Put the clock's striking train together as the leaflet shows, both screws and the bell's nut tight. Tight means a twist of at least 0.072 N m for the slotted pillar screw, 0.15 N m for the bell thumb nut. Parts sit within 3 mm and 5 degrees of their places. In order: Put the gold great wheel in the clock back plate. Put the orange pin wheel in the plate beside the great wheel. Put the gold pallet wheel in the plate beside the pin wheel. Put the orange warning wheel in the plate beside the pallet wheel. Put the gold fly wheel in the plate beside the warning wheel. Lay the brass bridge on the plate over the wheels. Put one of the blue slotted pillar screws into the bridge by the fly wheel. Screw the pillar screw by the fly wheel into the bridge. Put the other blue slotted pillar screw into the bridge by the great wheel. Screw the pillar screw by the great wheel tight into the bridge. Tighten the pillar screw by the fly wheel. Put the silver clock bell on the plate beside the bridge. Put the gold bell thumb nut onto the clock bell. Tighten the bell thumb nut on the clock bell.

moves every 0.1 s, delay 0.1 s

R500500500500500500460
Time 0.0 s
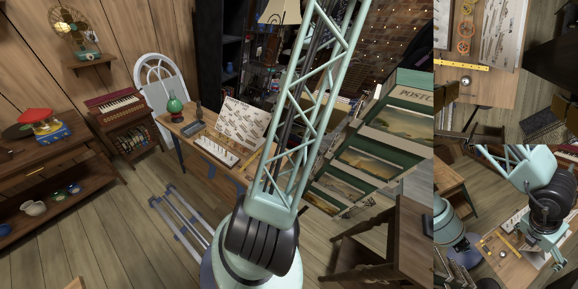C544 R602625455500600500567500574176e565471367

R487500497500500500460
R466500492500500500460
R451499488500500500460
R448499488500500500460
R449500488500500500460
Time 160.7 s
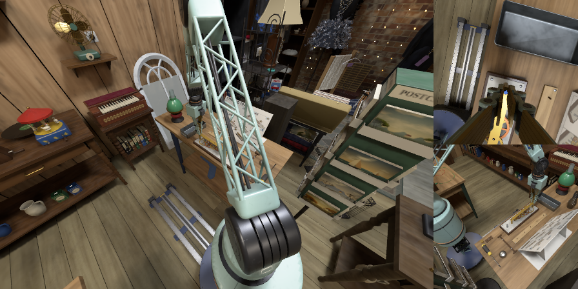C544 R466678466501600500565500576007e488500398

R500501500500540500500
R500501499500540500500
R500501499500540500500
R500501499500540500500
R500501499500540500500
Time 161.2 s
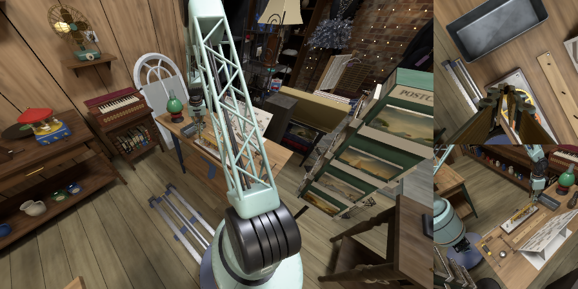C544 R466678466500600500599500511007e488500398

R500501500500540500500
R500501500500540500500
R500501500500540500500
R499501499500540500500
R499501500500540500500
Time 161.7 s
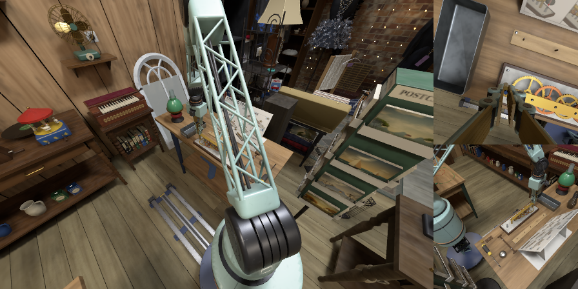C544 R466678466500600500580500440007e488500398

R499501500500540500500
R500501500500541500500
R500501500500540500500
R499501500500540500500
R499501500500540501500
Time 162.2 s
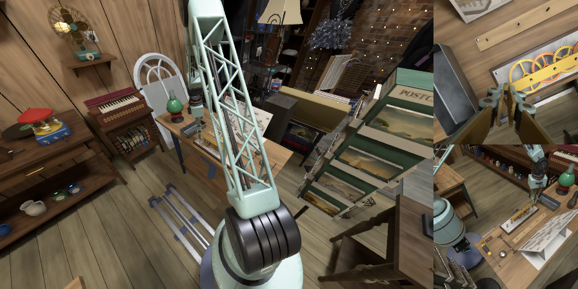C544 R466678466500600500517500401007e487500398

R499501500500540501500
R500501500500540500500
R499501500500540500500
R499501500500540500500
R499501500500531500500
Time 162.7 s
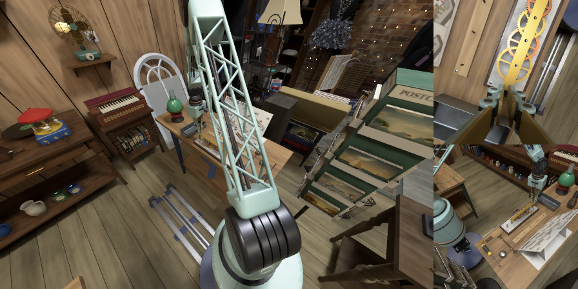C544 R466678466500600500445500417007e488500398

R499501500500515500500
hold
hold
R500500500500500500500
hold
hold
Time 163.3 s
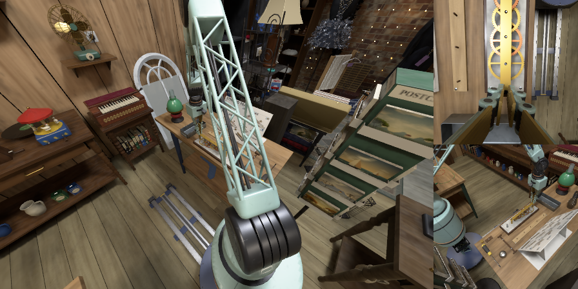C544 R466678466500600500423500436007e488500398

hold
R500500500500500500510
R500500500500500500508
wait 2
R500501500500499500500
R500501500500486500500
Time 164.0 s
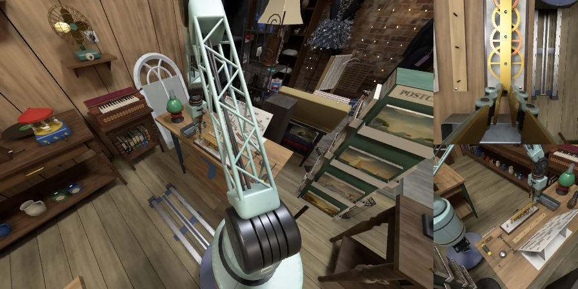C544 R466678466500600500423500436016e488500398

R500501500500471500500
R499501500500463500500
R500501500500461500500
R500501500500460500500
R500501500500459500500
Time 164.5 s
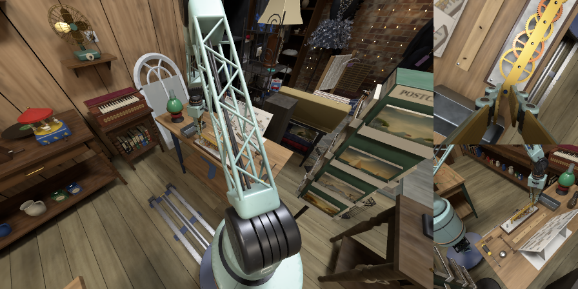C544 R466678466500600500471500404016e488500398

R500501500500459500500
R500501500500460500500
R500501500500460500500
R500501500500460500500
R500501501500460500500
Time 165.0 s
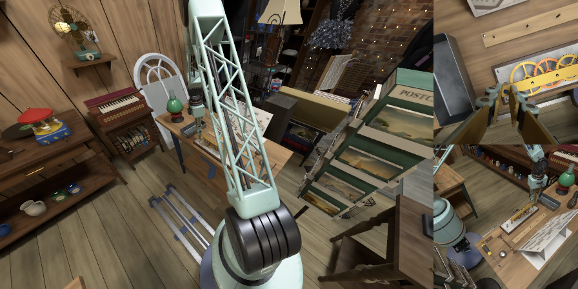C544 R466678466500600500545500411016e488500398

R500501501500460500500
R500501500500460500500
R500501500500460500500
R500501500500460500500
R500501501500460500500
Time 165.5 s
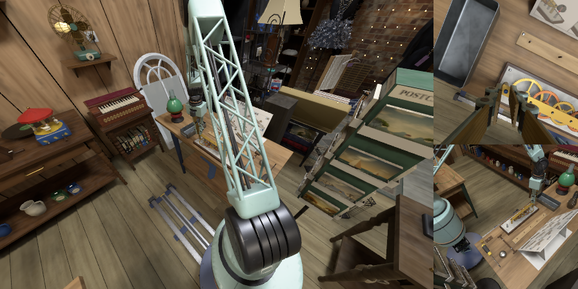C544 R466678466500600500594500465016e487500398

R500501501500460500500
R500501500500460500500
R500501500500460500500
R500501500500460500500
R500501500500460500500
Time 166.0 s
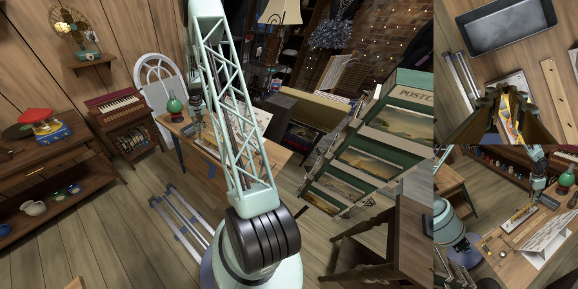C544 R466678466500600500592500539016e487500398

R500501500500460500500
R500501500500460500500
R501501500500460500500
R501501500500460500500
R500501500500460500500
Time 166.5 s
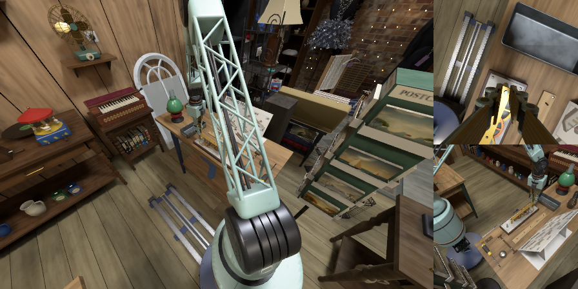C544 R466678466500600500540500591016e488500398

R500501500500460500500
R500501500500460500500
R501501500500460500500
R500501500500460500500
R500501500500460500500
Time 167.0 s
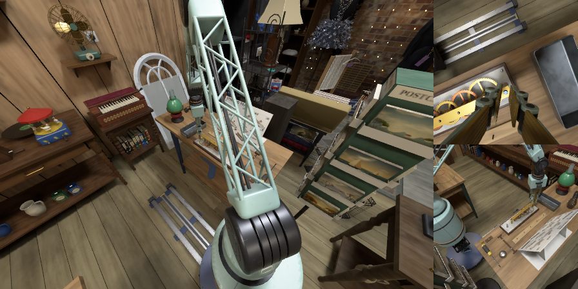C544 R466678466500600500467500594016e488500398

R500501500500460500500
R500501500500460500500
R500501501500460500500
R500501501500460500500
R500501500500460500500
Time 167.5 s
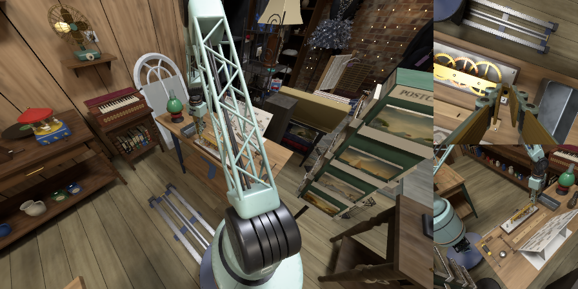C544 R466678466500600500411500546016e487500398

R500501500500466500500
R500501500500481500500
hold
hold
R500501500500501500492
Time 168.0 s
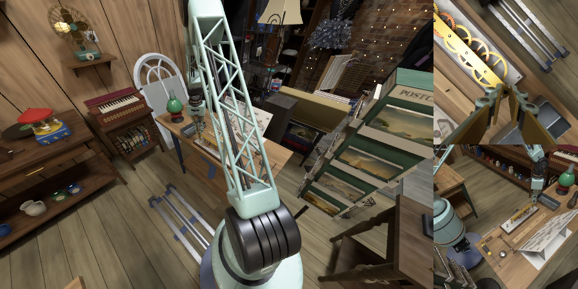C544 R466678466500600500400500508016e487500398

R500501500500501500492
R500501500500501500492
hold
hold
R500501500500500500500
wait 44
R500500500500501500500
R500500500500514500500
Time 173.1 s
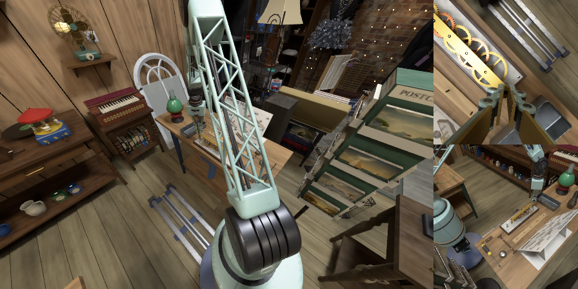C544 R466678466500600500400500508008e487500398

R500500500500530500500
R500500500500538500500
R500500500500540500500
R500500500500540500500
R500500500500540500500
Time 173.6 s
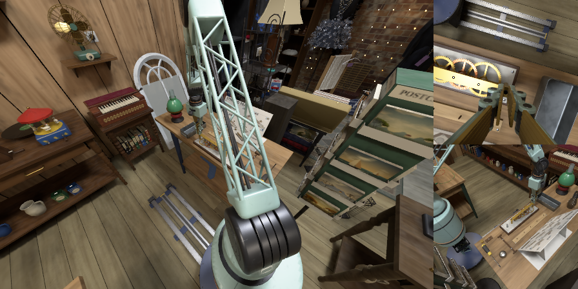C544 R466678466500600500422500562008e488500398

R500500500500540500500
R500500500500541500500
R500500500500541500500
R500500500500540500500
R500500500500540500500
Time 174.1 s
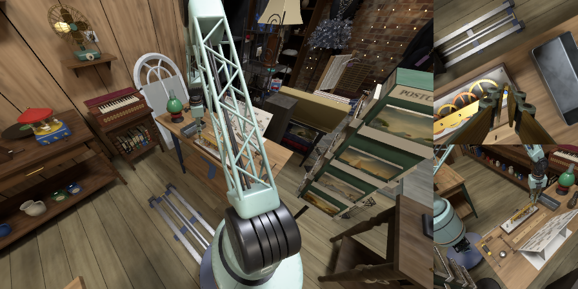C544 R466678466500600500486500599008e488500398

R500500500500540500500
R500500500500540500500
R500500500500540500500
R500501500500540500500
R500501500500540500500
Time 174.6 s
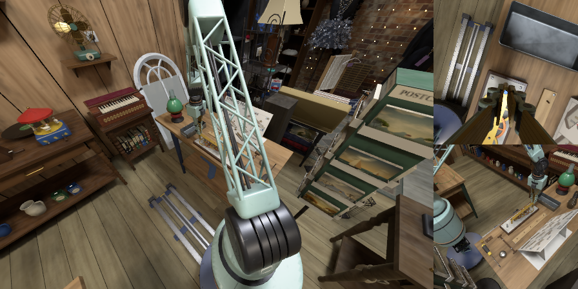C544 R466678466500600500558500582008e488500398

R500501500500540500500
R500501500500540500500
R500501500500540500500
R500501500500540500500
R500501500500540500500
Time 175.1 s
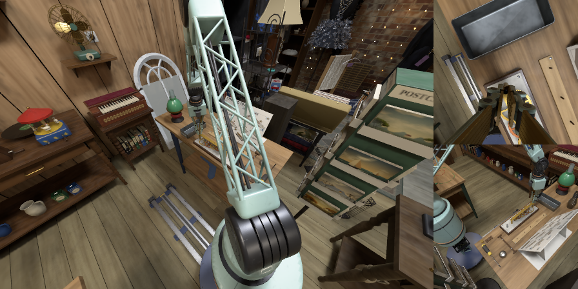C544 R466678466500600500598500520008e488500398

R500501500500540500500
R500501500500540500500
R500501500500540500500
R499501500500540500500
R499501500500540500500
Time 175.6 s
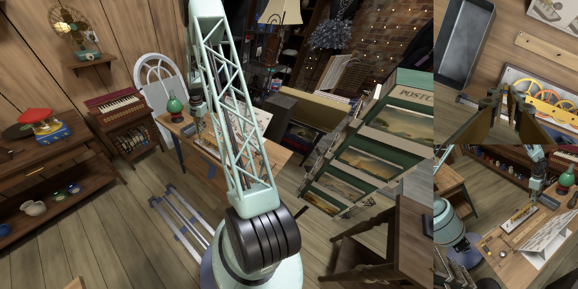C544 R466678466500600500585500447008e488500398

R499501500500540500500
R500501500500540500500
R500501500500540500500
R500501500500540500500
R499501500500540500500
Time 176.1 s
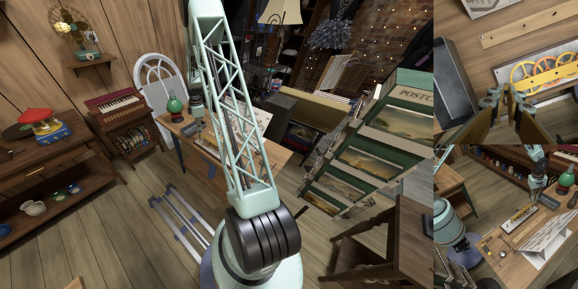C544 R466678466500600500526500403008e487500398

R499501500500540500500
R499501500501540500500
R500501500501540501500
R500501500500540501500
R500501500500540501500
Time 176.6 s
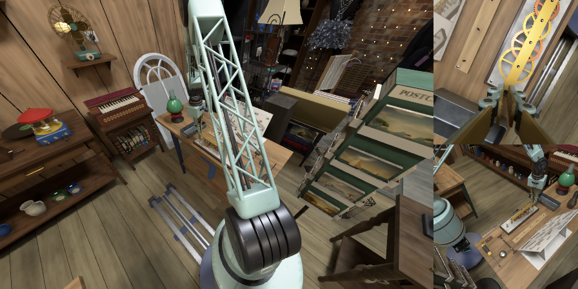C544 R466678466500600501453501412008e487500398

R499501500500532500500
R499501500500517500500
hold
hold
R500501500500499500508
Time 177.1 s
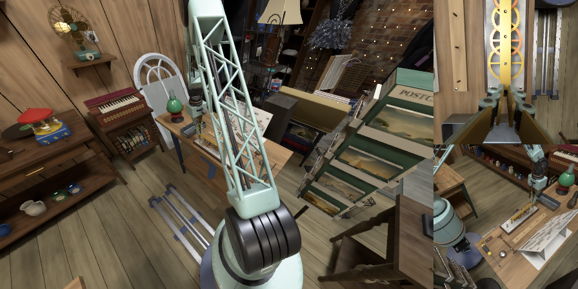C544 R466678466500600500423500436008e488500398

hold
hold
hold
R500501500500497500500
R500501500500484500500
R500501500500469500500
